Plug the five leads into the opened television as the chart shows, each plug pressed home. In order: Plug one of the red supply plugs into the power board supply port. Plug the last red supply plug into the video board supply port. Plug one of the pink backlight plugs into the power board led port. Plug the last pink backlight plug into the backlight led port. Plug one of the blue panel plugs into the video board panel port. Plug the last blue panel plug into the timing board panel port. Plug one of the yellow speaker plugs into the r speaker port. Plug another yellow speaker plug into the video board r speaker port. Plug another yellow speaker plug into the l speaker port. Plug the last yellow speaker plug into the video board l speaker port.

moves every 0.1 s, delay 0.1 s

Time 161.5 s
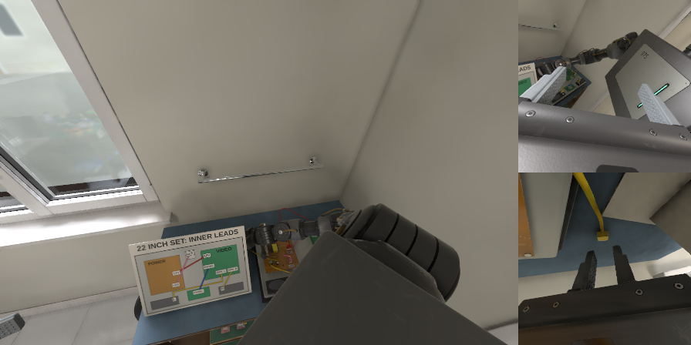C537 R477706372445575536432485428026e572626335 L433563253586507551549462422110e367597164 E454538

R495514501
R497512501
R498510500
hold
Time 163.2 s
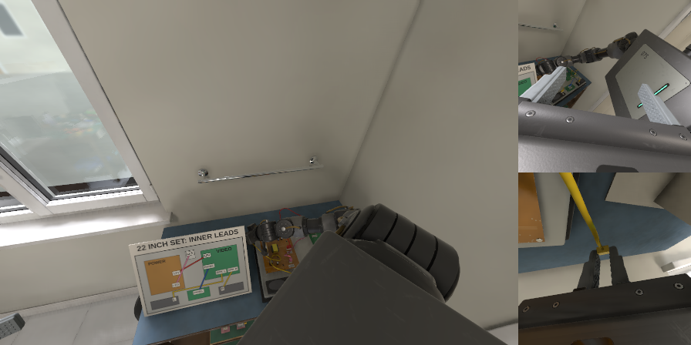C537 R484696376446575538427481434016e580619339 L433563253586507551549462422110e367597164 E454538

R547463515484520509500
R550466514481525510500
R552471512479529511500
R551475510478531512500
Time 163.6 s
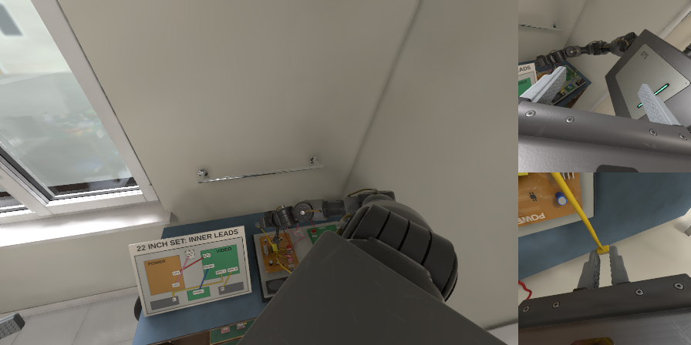C537 R503682382448577536415458468016e596601342 L433563253586507551549462422110e367597164 E454538

R551479507478533513500
R551481505478535513500
R550484502478537513500
R548487500479538513500
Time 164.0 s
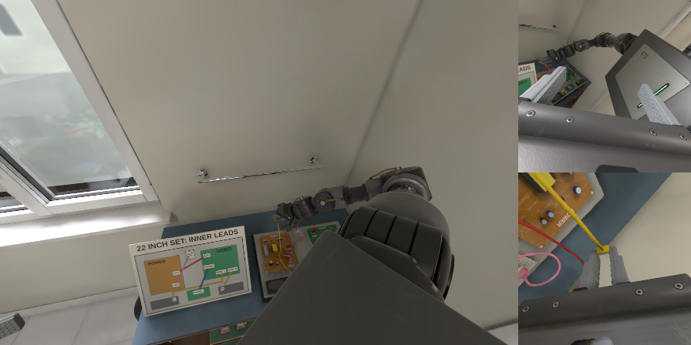C537 R524674384451579537423441524016e606579344 L433563253586507551549462422110e367597164 E454538

R547490498480539513500
R546492496480540513500
R546494494481542514500
R545496492483543514500
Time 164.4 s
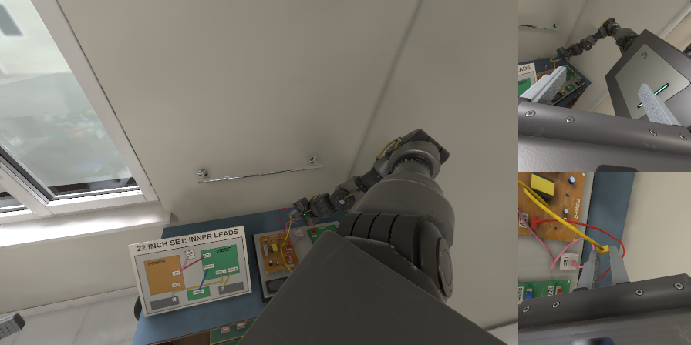C537 R543670382458581540462444574016e601557352 L433563253586507551549462422110e367597164 E454538

R545498489485543514500
R544500488486543515500
R544503486488544516500
R542506484489544516500
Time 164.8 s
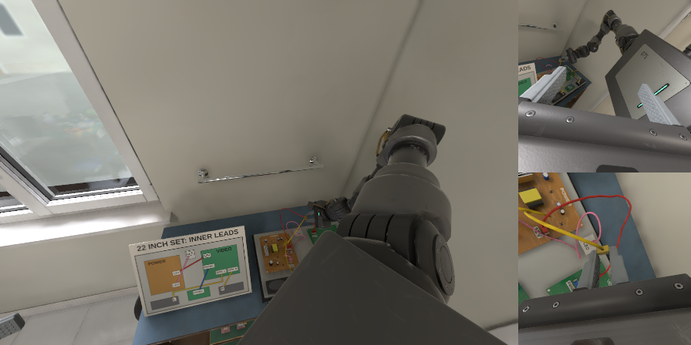C537 R560670378467582546523459588016e599552354 L433563253586507551549462422110e367597164 E454538

R539509482491543516500
R538511480493543516500
R537515478495542517500
R537520475496541517500
